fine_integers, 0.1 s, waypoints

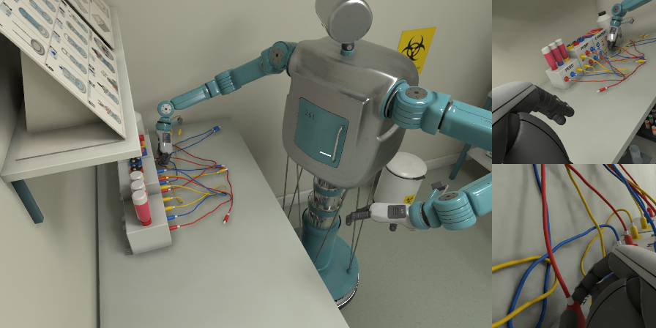R 467 -535 35, 35 -31 -88, 30 93 -20, 1, tips 19 35 106, 19 57 107, 7 45 62. L 291 328 250, -18 -34 -92, -64 75 -15, 96, tips 15 12 123, 21 -106 124, 4 -106 125. Base. Camera 957 577 978, -51 -58 -64, -75 66 0
46709,-53531,3549,3604,26875,-3693,120,1899,3478,10596,1883,5701,10744,653,4494,6242,29124,32764,25032,9363,-26699,3790,9600,1519,1197,12310,2120,-10567,12424,409,-10621,12529,0,0,0

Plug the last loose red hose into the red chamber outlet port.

48086,-54387,3934,3717,26972,-3771,0,2191,6256,8701,2495,3095,8546,653,4494,6328,29190,32709,25045,9449,-26713,3748,9600,1519,1197,12310,2120,-10567,12424,409,-10621,12529,-18,-52,0
